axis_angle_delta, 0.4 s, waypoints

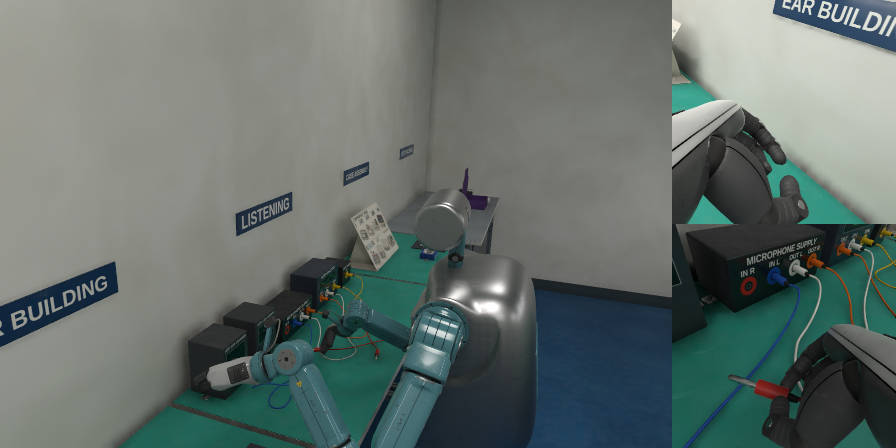R 501 -173 867, 41 34 -85, 39 -90 -18, 1, tips 18 35 106, 18 58 107, 6 45 63. L 525 380 1091, 73 -42 -55, -50 -87 0, 7, tips 17 -31 106, 18 -63 108, 6 -44 74. Base. Camera -82 1181 1710, 35 -90 -26, -93 -37 1

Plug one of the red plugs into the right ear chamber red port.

right position: 6.5 4.4 -0.4; rotation: -0.39 -0.10 -0.91 23.8; gripper: 0.0; thumb: 0.1 1.2 -0.6; index: 0.2 -1.1 -0.6; middle: 0.0 0.0 0.1
left position: 0.0 0.0 0.0; rotation: -0.74 -0.01 -0.67 0.1; gripper: 0.7; thumb: 0.0 0.0 0.0; index: -0.1 0.0 0.0; middle: 0.0 0.0 0.0
base: 0.0 0.0 0.0
